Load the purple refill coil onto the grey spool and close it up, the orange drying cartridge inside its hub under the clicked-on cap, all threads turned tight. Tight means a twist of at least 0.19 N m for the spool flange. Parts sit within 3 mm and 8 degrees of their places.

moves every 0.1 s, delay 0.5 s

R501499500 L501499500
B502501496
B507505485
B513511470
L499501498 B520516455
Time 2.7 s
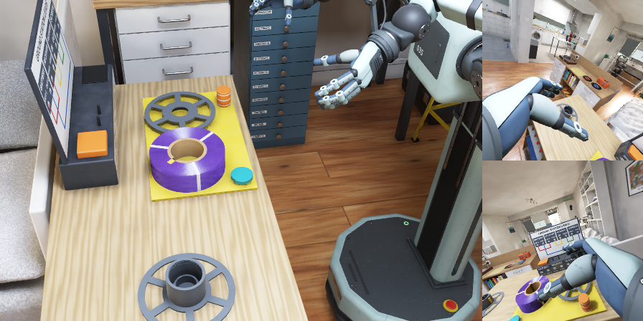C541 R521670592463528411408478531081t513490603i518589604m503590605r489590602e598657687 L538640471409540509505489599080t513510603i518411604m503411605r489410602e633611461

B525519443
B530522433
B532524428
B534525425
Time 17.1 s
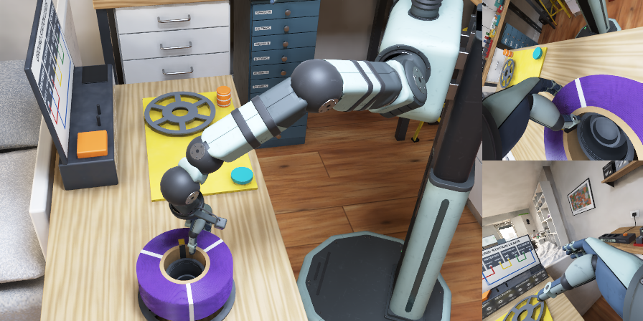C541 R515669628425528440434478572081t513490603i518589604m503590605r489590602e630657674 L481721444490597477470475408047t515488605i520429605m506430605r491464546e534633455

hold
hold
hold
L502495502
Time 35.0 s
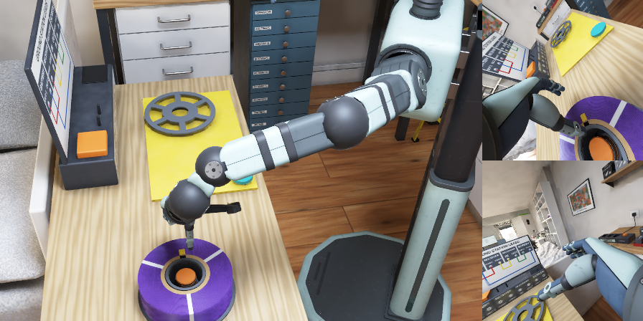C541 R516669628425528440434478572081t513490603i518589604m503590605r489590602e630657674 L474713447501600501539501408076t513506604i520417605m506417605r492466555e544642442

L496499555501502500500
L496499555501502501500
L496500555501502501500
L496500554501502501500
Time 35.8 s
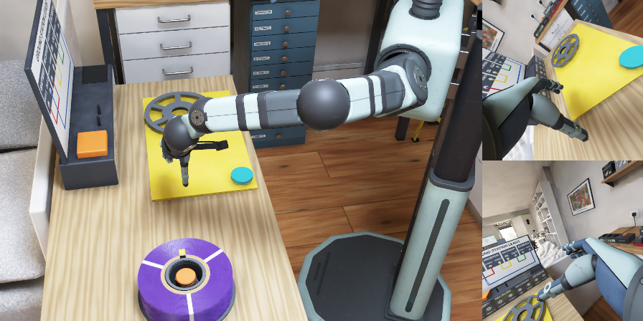C541 R516669628425528440434478572081t513490603i518589604m503590605r489590602e630657674 L469713495501600501533501406080t512511603i520411604m506411605r492466555e537638449

L496505554501502501500
L496505554502502500500
L496506554
L495508554501502501500
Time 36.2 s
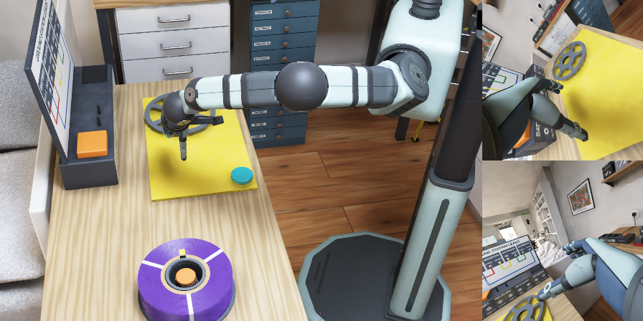C541 R516669628425528440434478572081t513490603i518589604m503590605r489590602e630657674 L466714518502600501531501405080t512511603i520411604m506411605r492466555e528637460

L495508554501502501500
L496509553501502500500
L496510552
L496511553501502501500
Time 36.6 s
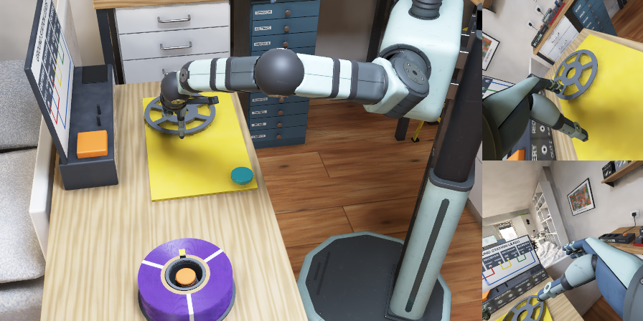C541 R516669628425528440434478572081t513490603i518589604m503590605r489590602e630657674 L464717541502600503528502404080t512511603i520411604m506411605r492466555e520639474

L496510552501502501500
L496509546
L497508539501501501500
L498505527
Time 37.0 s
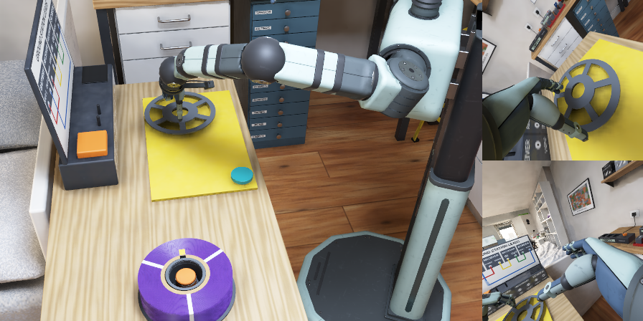C541 R516669628425528440434479572081t513490603i518589604m503590605r489590602e630657674 L461721563502600503526503403080t512511603i520411604m506411605r492466555e514643492

L499502516
L500500506
hold
L501500498500500500500
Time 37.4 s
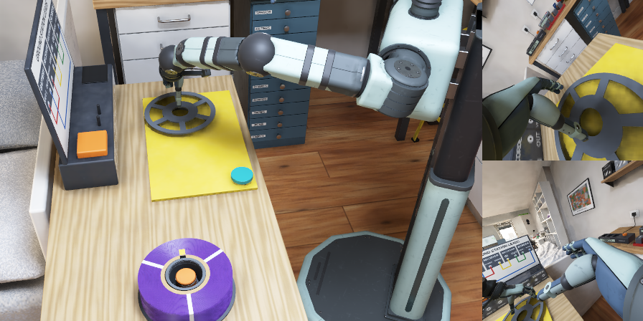C541 R516669629425528440434479572081t513490603i518589604m503590605r489590602e630657674 L458725584502600503524503403080t512511603i520411604m506411605r492466555e512652512

hold
hold
hold
hold
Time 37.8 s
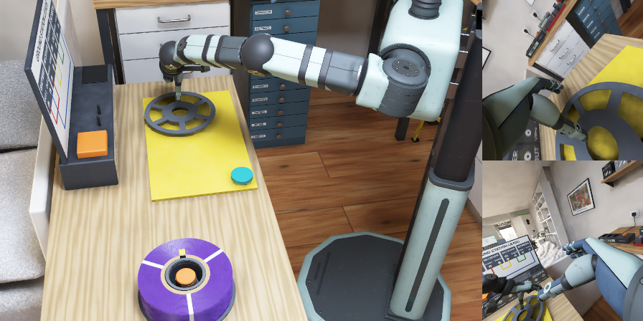C541 R516669629425528440434479572081t513490603i518589604m503590605r489590602e630657674 L457727591501600504523504403080t512511603i520411604m506411605r492466555e514657521

L501499497
L501499496
hold
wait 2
L502503499
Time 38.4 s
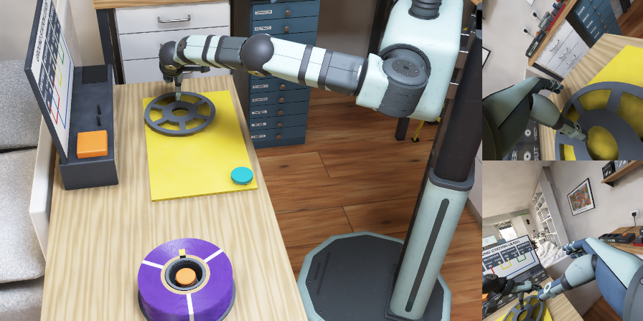C541 R516669629425528440434479572081t513490603i518589604m503590605r489590602e630657674 L457727591501600504523503403080t512511603i520411604m506411605r492466555e514658522

L502508499501501500500
L502514498
L501516498t500499501i500502501m500501500
L502515498t500497501i500504501
L502511499t500492502i500506502m500503500r500500499
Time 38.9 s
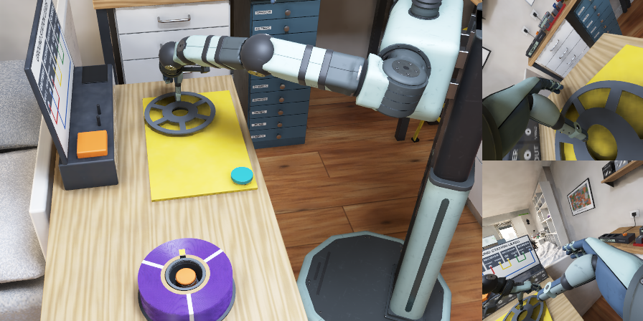C541 R516669629425528440434479572081t513490603i518589604m503590605r489590602e630657674 L457727590501600504523503403080t512511603i520411604m506411605r492466555e514657521

L501506499t500499500i500501500m499500500r500500501
Li500498500m500501500r500500501
hold
L502499498t500497500i500502500m500501500
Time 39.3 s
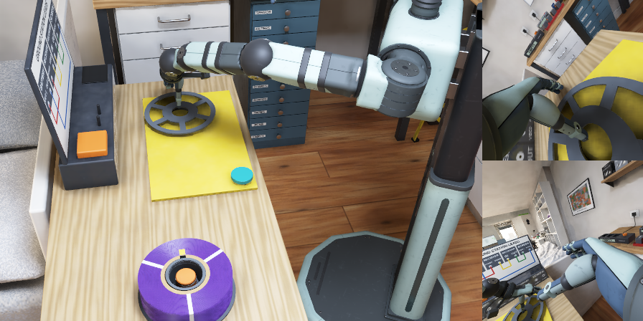C541 R516669629425528440434479572081t513490603i518589604m503590605r489590602e630657674 L457732590501600505522504403080t512510603i520411604m506411605r492466555e513661521

Lt500493501i500505501m500504500
Lt500493501i500505500m500505500
Lt500494500i500504500r500500499
Lt499500500i500499500m500505500
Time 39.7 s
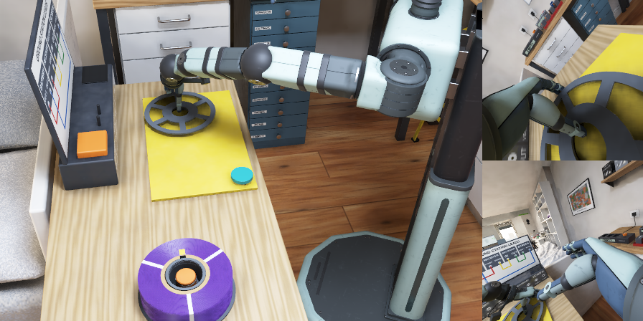C541 R516669629425528440434479572081t513490603i518589604m503590605r489590602e630657674 L457735590501600505522504403080t513507604i520414605m505412605r492466556e514664522

Lm500505500
Lt500496501i500502501m499500500
Lt501490501i500505500m500501500
Lt501485501i500507501m500503500r500500497
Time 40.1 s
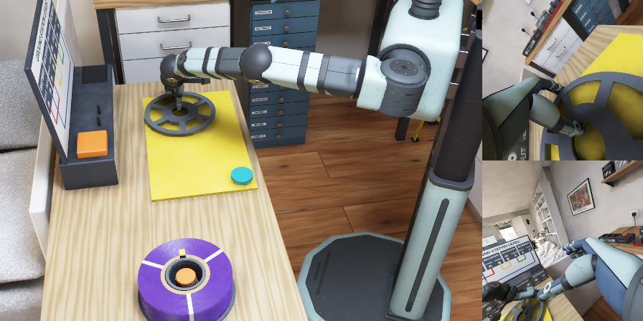C541 R516669629425528440434479572081t513490603i518589604m503590605r489590602e630657674 L457735590501600505522504403075t513504604i520417606m505415605r492466556e514663522

Lt501486501m500506500
Lt500487501i499507501
Li499508501r500500498
Lr500500498
hold
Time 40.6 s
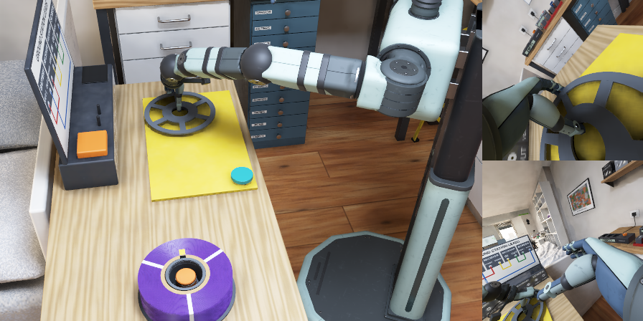C541 R516669629425528440434479572081t513490603i518589604m503590605r489590602e630657674 L457735590501600505522504403071t513502605i520418605m505418605r492466555e514663522

Li499507501r500500498
L501498498
L501494498r500499498
L501487498
L501475497
L501464493500499500500m501506500r500499499
L501458482500497500500
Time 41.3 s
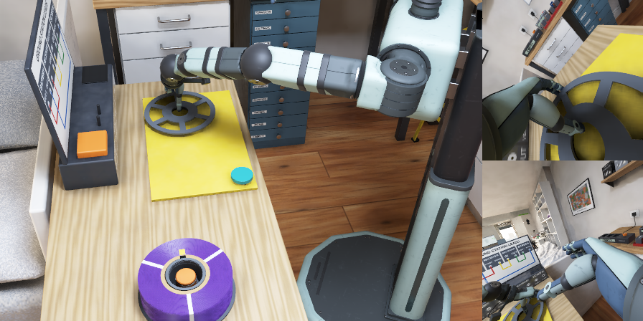C541 R516669629425528440434479572081t513490603i518589604m503590605r489590602e630657674 L457735590501600505522504403070t513501605i520418605m505418605r492466550e514663522

L501459469500495500500e498467466
L500470456500493500500
L500483448500491500500
L501494445500490499500
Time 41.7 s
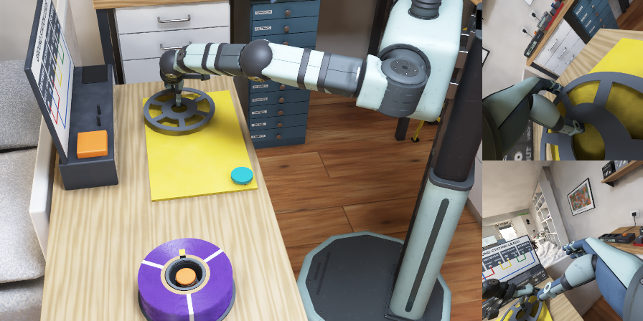C541 R516669629425528440434479572081t513490603i518589604m503590605r489590602e630657674 L457730590501600505522504403070t513501605i520418605m505418605r492465548e513660521

L501498445500490499500
L501499444500491500500
L501499444500491500500
L501499444499490500500
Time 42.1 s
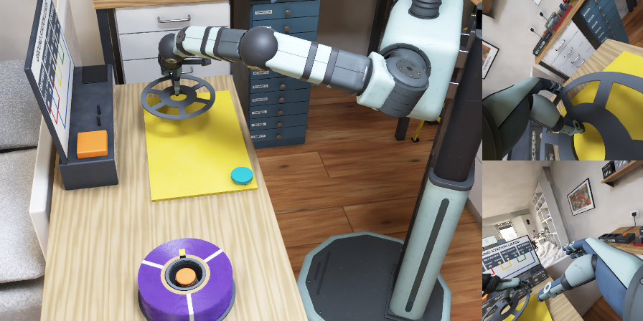C541 R516669629425528440434478572081t513490603i518589604m503590605r489590602e630657674 L458715579500600505529505404070t513501605i520418605m506418605r492465548e513646507

L501499445499490499500e513500462
L501500444500491499500
L501500444500491500500
L501500445499491500500
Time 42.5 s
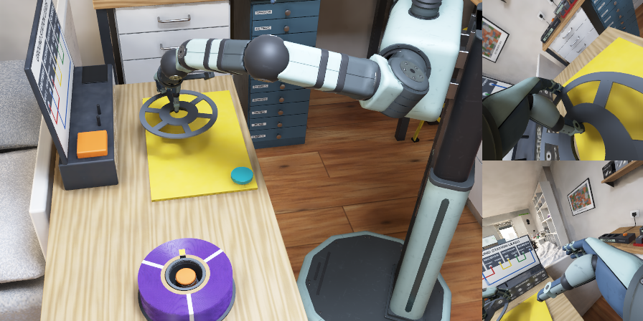C541 R516669628425528440434478572081t513490603i518589604m503590605r489590602e630657674 L458714559500600505541505409070t513501605i520418605m506418605r492465548e516640487

L501500445499490500500
L501500445500490500500
L502500445500491500500
L502501444500491499500
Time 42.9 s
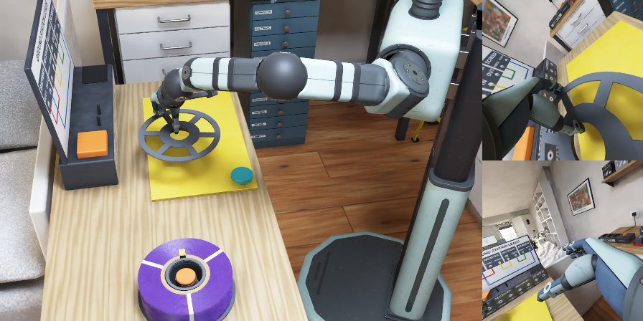C541 R516669628425528440434479572081t513490603i518589604m503590605r489590602e630657674 L459714533500600505554505416070t513501605i520418605m506418605r492465548e522639469

L502502444499490499500e519513476
L501502445499490500500
L502502446499491500500
L502502445500491500500
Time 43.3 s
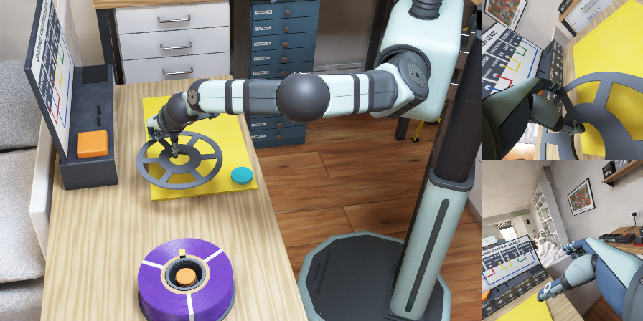C541 R516669628425528440434478572081t513490603i518589604m503590605r489590602e630657674 L459714514498600505564505423070t513501605i520418605m506418605r492465548e530641455

L502502445500491500500
L503503446499491500500
L503503446499490500500
L503503446500490500500
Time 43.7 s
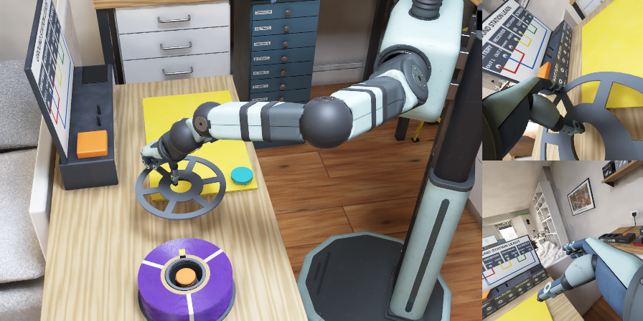C541 R516669628425528440434479572081t513490603i518589604m503590605r489590602e630657674 L459715488498600505575505434070t513501605i520418605m506418605r492465548e539646444

L503503446500491500500
L503503452499492499500
L503502459499493499500
L502500472499495500500
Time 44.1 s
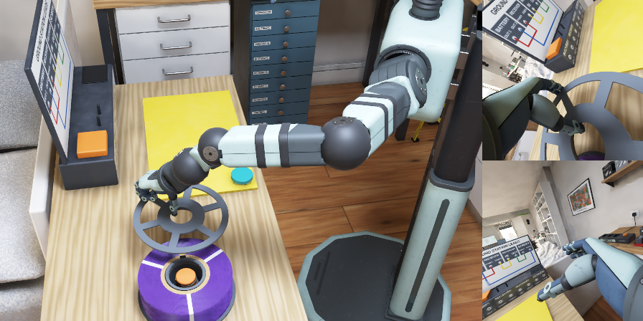C541 R516669628425528440434478572081t513490603i518589604m503590605r489590602e630657674 L460717465497600505583505444070t513501605i520418605m506418605r492465548e546652438

L502499483
L502499493500498500500
L502499498
L502499501499500500500
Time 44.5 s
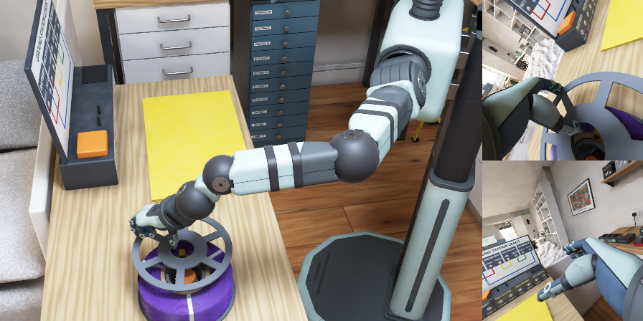C541 R516669628425528440434478572081t513490603i518589604m503590605r489590602e630657674 L460718446497600506589506454070t512501605i520418605m506418605r492465548e549655435

Lt501488500m499506500r500499499
hold
hold
hold
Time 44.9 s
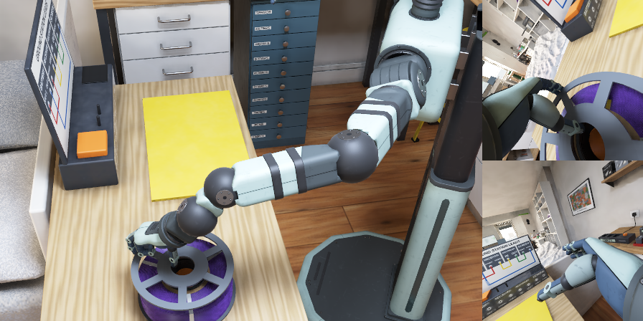C541 R516669628425528440434478572081t513490603i518589604m503590605r489590602e630657674 L461719435497600505592505460070t512501605i520418605m506418605r492465548e549655436

L502498501
L502498502
L502498502
hold
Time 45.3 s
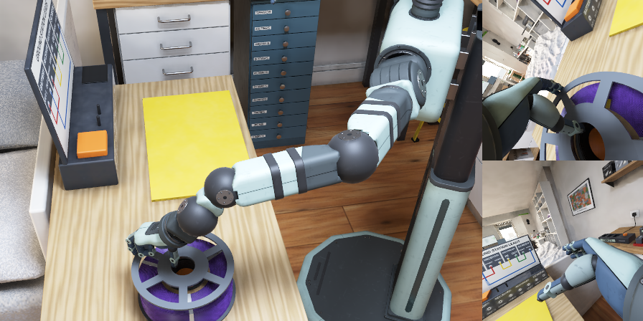C541 R516669628425528440434478572081t513490603i518589604m503590605r489590602e630657674 L461720435497600504592505460070t513501604i520418605m505418605r492464547e549656436

L501498501
hold
L502500501
L504502501
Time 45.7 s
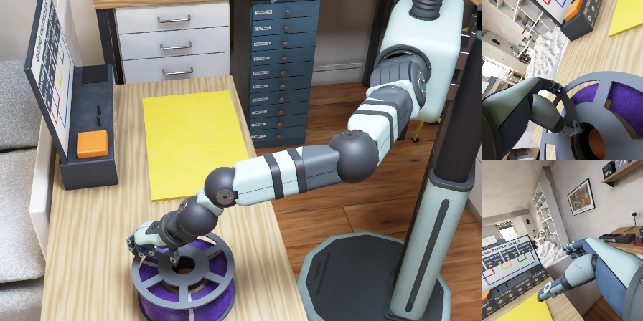C541 R516669628425528440434478572081t513490603i518589604m503590605r489590602e630657674 L461719435497600504592505460070t513501604i520418605m505418605r492464547e549656435

L505505501
L503506501t499488501i500508501m501505500
L502508500
L502507501
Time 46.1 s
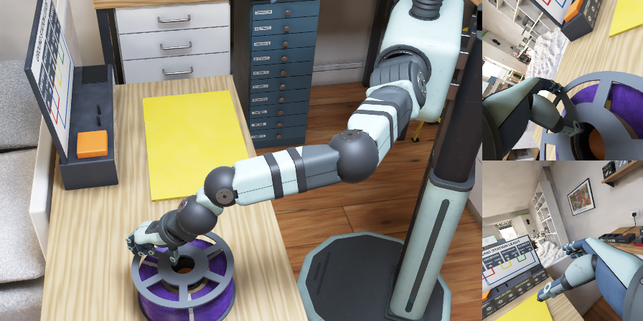C541 R516669628425528440434478572081t513490603i518589604m503590605r489590602e630657674 L461719435497600504592505460070t513501604i520418605m505418605r492464547e549656435

L502505501
hold
hold
hold
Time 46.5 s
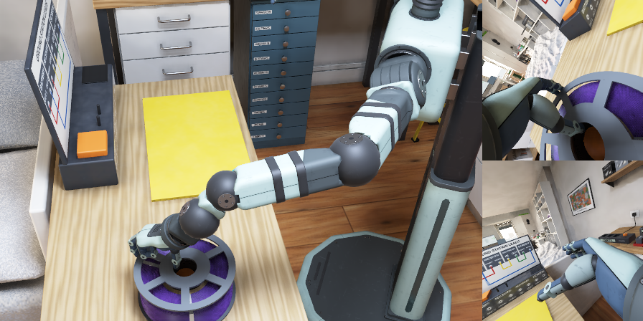C541 R516669628425528440434478572081t513490603i518589604m503590605r489590602e630657674 L462722436497600504592505460070t513501604i520418605m505418605r492464547e550657435

L502498500501500500500t502488501i498507501
L502496500502500500500
L501494500504500499500
L501492501506500499500
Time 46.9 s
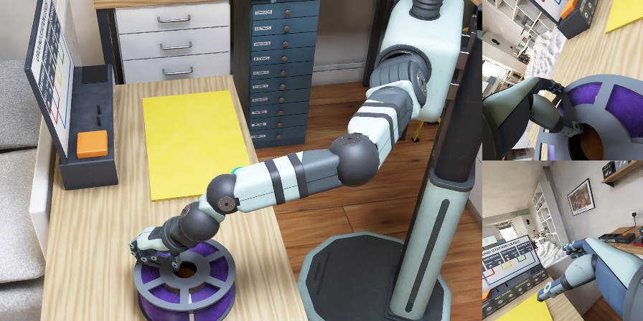C541 R516669628425528440434478572081t513490603i518589604m503590605r489590602e630657674 L462724436497600504592505460070t511501604i520419605m505419605r492464547e550657435

L501493501505500499500
L501495501504500500500
hold
L502498501
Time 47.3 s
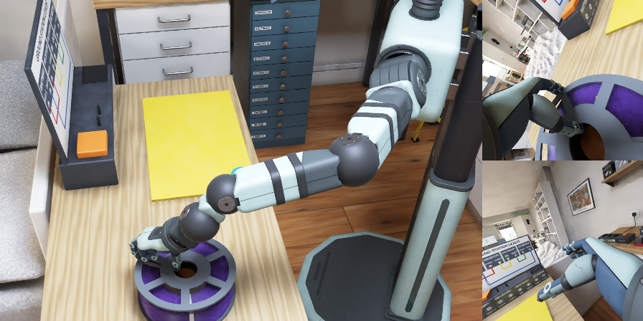C541 R516669628425528440434478572081t513490603i518589604m503590605r489590602e630657674 L462723436497600506592505460070t512501604i520418605m505419605r492464547e550657435

L502498501
hold
hold
L502499501499500500500
